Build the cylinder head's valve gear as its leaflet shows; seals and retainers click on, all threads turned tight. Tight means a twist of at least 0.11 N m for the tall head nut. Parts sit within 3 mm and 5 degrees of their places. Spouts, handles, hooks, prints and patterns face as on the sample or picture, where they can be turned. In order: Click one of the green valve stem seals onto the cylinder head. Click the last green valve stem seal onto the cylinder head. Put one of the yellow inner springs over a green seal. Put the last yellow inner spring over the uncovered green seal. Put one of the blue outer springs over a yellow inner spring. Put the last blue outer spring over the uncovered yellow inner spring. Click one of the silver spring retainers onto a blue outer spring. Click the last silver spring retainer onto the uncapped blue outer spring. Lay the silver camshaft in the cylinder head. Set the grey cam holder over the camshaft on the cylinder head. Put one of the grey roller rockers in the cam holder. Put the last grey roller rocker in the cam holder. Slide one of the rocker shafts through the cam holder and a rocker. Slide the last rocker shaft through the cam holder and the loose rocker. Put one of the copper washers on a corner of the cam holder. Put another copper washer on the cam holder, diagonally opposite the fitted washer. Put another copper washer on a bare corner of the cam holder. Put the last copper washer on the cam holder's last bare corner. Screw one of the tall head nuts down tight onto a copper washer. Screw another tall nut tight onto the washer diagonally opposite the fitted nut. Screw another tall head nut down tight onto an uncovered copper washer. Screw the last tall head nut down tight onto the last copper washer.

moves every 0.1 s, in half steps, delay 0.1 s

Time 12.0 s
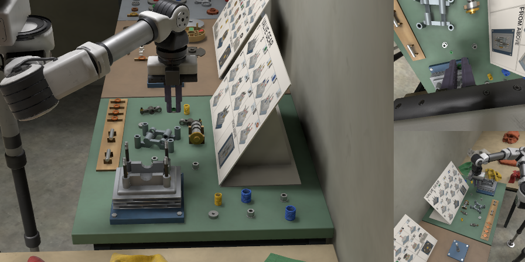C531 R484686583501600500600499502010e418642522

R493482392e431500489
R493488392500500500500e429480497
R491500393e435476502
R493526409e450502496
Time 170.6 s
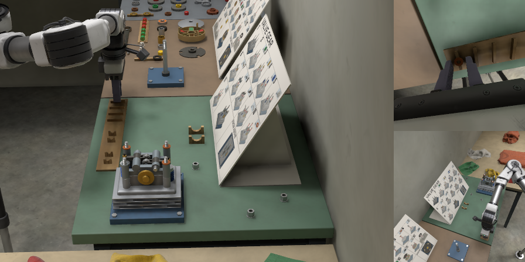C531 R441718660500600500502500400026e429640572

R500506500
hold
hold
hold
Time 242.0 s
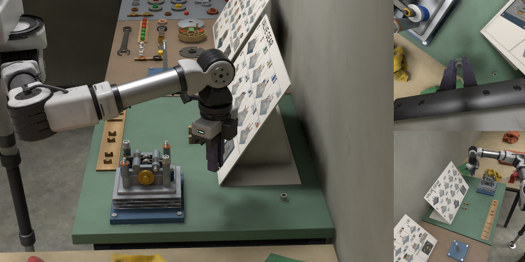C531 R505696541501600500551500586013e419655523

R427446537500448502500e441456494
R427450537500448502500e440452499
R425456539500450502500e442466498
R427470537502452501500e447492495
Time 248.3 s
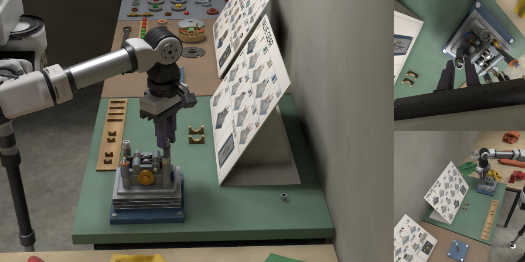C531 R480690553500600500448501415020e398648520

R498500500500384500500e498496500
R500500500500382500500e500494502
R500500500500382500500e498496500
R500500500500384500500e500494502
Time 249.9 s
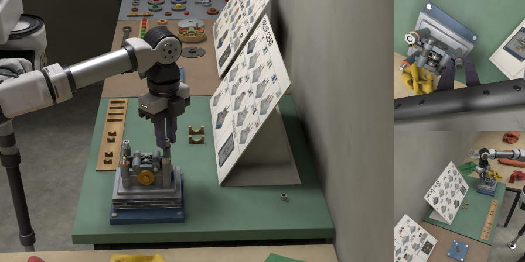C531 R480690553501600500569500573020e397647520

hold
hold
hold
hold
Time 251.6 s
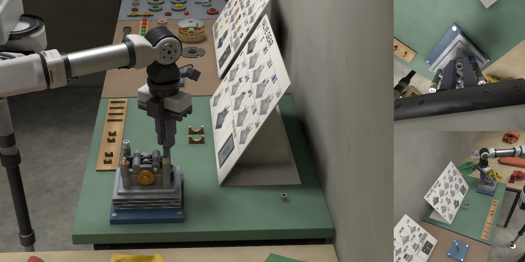C531 R480690554501600500578500438013e395637523

R500500500500610500500e500504498
R500500500500610500500e500500500
R500500500500610500500e501504498
R500500500500610500500e500498500
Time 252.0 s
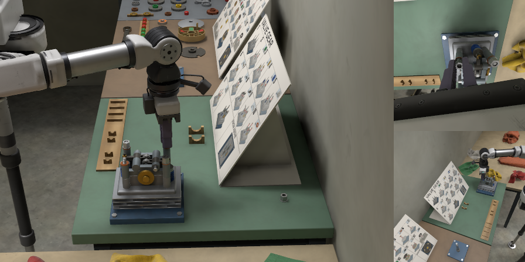C531 R480690554501600500511500401013e395637523

R500500500500610500500e501506498
R500500500500610500500e502504500
R500500500500610500500e499496502
R500500500500610500500e500502500
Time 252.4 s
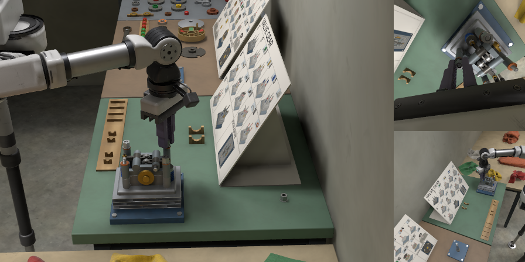C531 R480690553501600500437501423013e395637523

R500500500500610500500
R500500500500610500500e501504498
R500500500500610500500e500500500
R500500500500610500500e500504498
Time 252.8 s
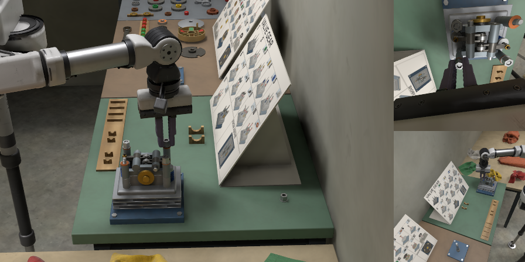C531 R480691553501600500400501491013e395637523

R500500500500610500500e500500500
R500500500500604500510
R500498500500566500507
R500498500500526500500
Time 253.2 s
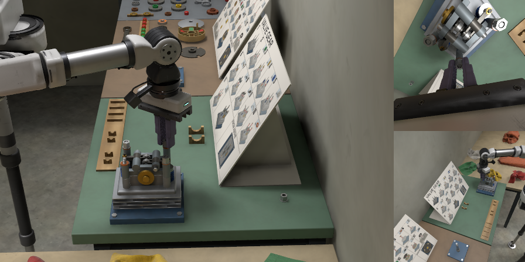C531 R480691553501600500422500563013e395636523

hold
R500500500500492500500
R500500500500454500500
R500500500500410500500e509538487
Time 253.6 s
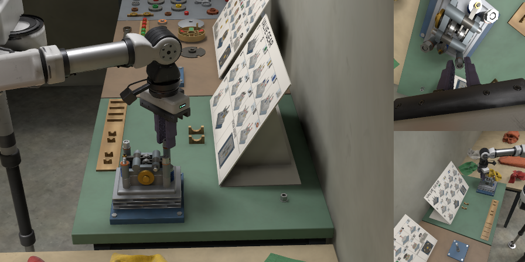C531 R480690553501600500429500570020e394634524

R500500500500388500500
R500502500500384500500
R500500500500384500500
R500500502500384500500
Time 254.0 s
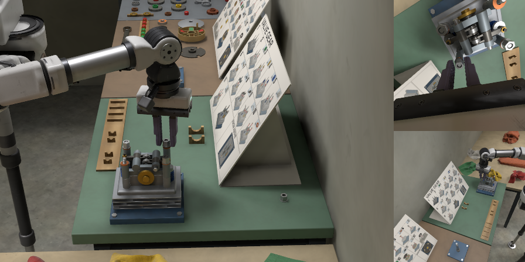C531 R480690553501600500400501506020e396642521

R502500500500384500500
R500502500500382500500e504506499
R500500500500382500500
R500498500500384500500e496492501
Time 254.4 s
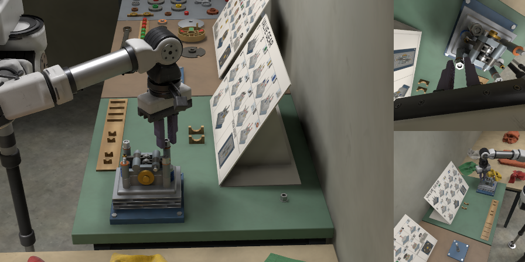C531 R480691553500600501429501430020e398648520

R500500500500384500500e498496500
R500500500500384500500e498502499
R500500500500384500500e498496500
R502500500500384500500
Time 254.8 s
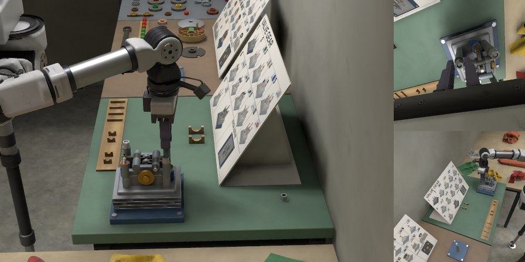C531 R480690553500600500504500400020e398648520

R500500500500384500500e500500500
R500502500500384500500e498498500
R500500500500384500500
R500500500500384500500e498498500
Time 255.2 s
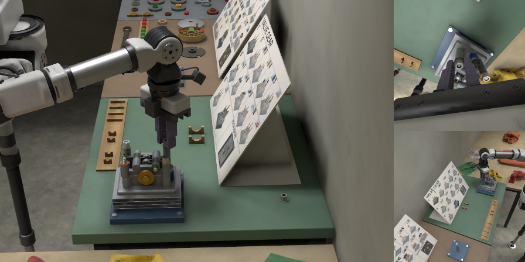C531 R480691553500600500577500436020e398647520

R500500500500382500500e498498500
R498498500500390500500
R500500500502430500500
hold
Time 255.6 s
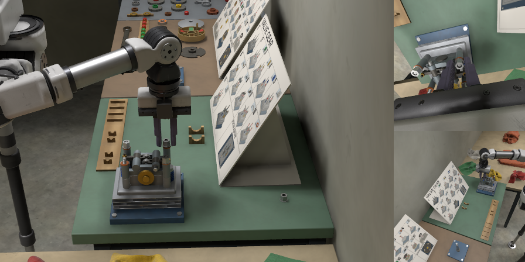C531 R480690553501600500599499513020e398649520

R500500500500496500500
R500500502498500500480
hold
R500500500
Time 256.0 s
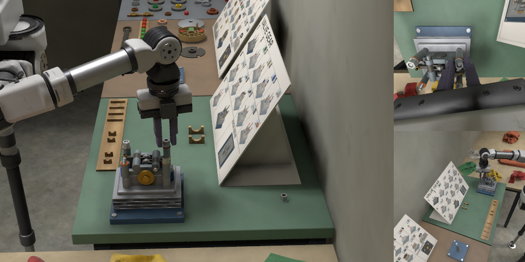C531 R480690553501600500597499525020e398650520

hold
hold
hold
hold
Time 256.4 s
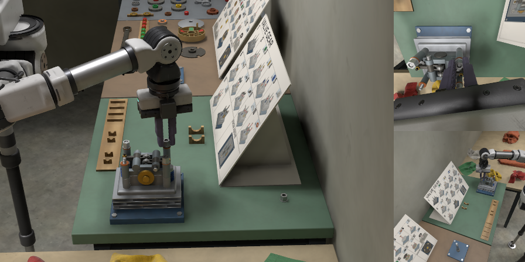C531 R480690553501600500597499525014e398650520

hold
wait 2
R500500500502546500500
R500500500502592500500
R500500500500614500500
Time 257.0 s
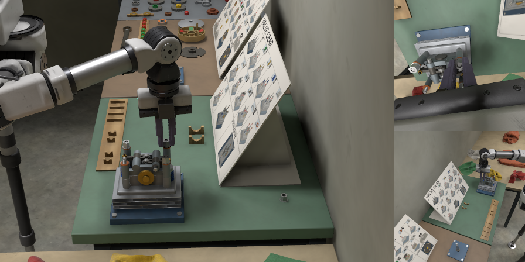C531 R480690553501600500599499514013e398649520

R500500500500616500500
R500500500500618500500
R500500498500618500500
R500500498500616500500
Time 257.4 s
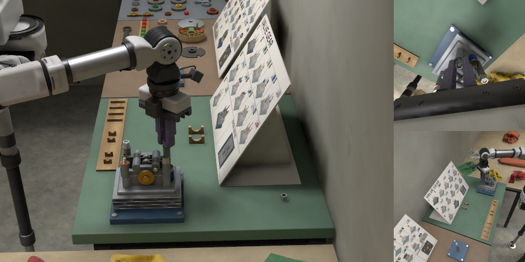C531 R480690554501600500570500428013e396641522

R500500500500616500500e497486505
R500500500500616500500
R500500500500616500500e502502500
R500500500500616500500e500498500
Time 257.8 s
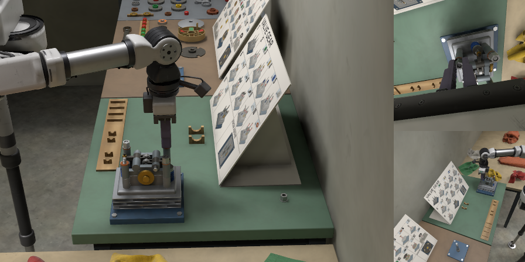C531 R480690554501600500494500400013e395636523

R500500500500616500500e501510496
R500500500500618500500e502498501
R500500500500618500500e500500500
R500500500500616500500e500496502
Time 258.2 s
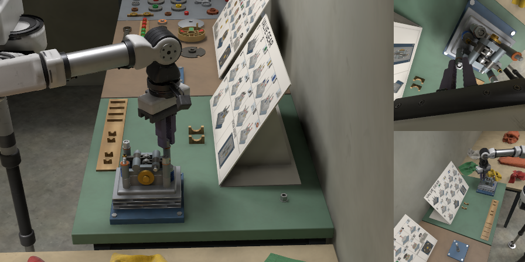C531 R480690553501600500421501438013e395637523

R500500500500616500500e502504500
R500500500500616500500e500500500
R500500500500610500510
R500500500500570500507
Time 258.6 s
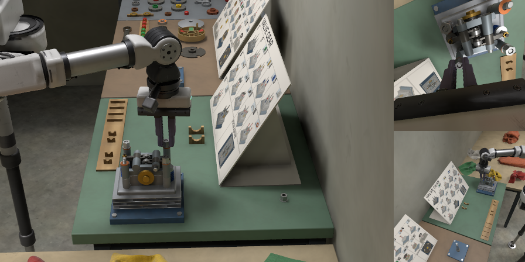C531 R480690553501600500401501516013e395637523

R500500500500528500500
hold
hold
hold
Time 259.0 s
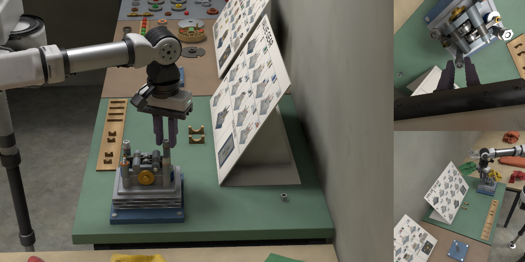C531 R480691553501600500407501537020e394634524

R500500500500492500500
R500500500500454500500
R500500500500414500500e507538486
R500500500500392500500
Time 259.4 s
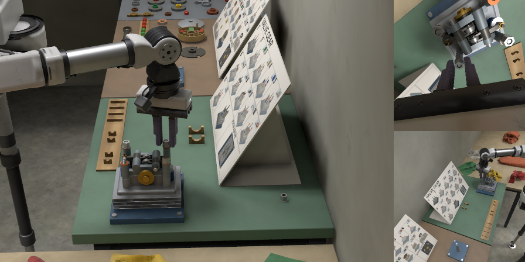C531 R480690553501600500401501517020e395635524

R500500500500388502500
R500500500500388500500
R500500502500388500500
R500500500500388500500
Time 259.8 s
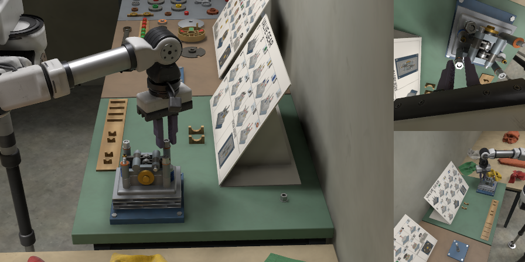C531 R480690553501600500419501441020e396644521

R500500500500388500500e501510498
R502500500500388500500
R500498500500388500500e502504500
R500500500500388500500e499492502
